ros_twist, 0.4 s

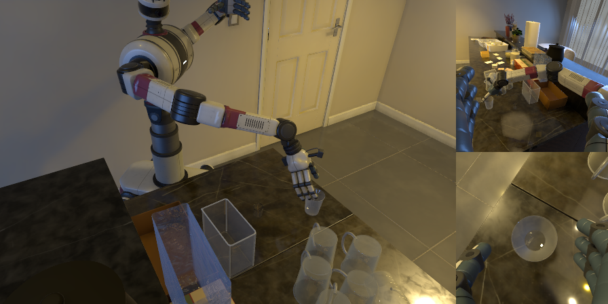R 766 -358 124, 53 -9 -84, -16 -99 0, 102, tips 0 -60 146, 23 60 147, 0 60 147, -23 60 147. L 349 85 585, 30 -95 -7, -95 -30 4, 126, tips 0 76 145, 23 -74 147, 0 -74 147, -23 -74 147. Camera 696 -1258 873, -21 79 -58, 97 25 0

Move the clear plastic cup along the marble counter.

right_twist: {linear: {x: 0.020, y: -0.011, z: -0.090}, angular: {x: 0.01, y: 0.09, z: -0.01}}
right_gripper: {position: 0.093}
right_thumb: {thumb_x: 0.000, thumb_y: 0.016, thumb_z: 0.001}
right_index: {index_x: 0.000, index_y: -0.013, index_z: 0.000}
right_middle: {middle_x: 0.000, middle_y: -0.017, middle_z: 0.001}
right_ring: {ring_x: 0.000, ring_y: -0.017, ring_z: 0.001}
left_twist: {linear: {x: 0.000, y: 0.000, z: 0.000}, angular: {x: 0.00, y: 0.00, z: 0.00}}
left_gripper: {position: 0.126}
left_thumb: {thumb_x: 0.000, thumb_y: 0.000, thumb_z: 0.000}
left_index: {index_x: 0.000, index_y: 0.000, index_z: 0.000}
left_middle: {middle_x: 0.000, middle_y: 0.000, middle_z: 0.000}
left_ring: {ring_x: 0.000, ring_y: 0.000, ring_z: 0.000}
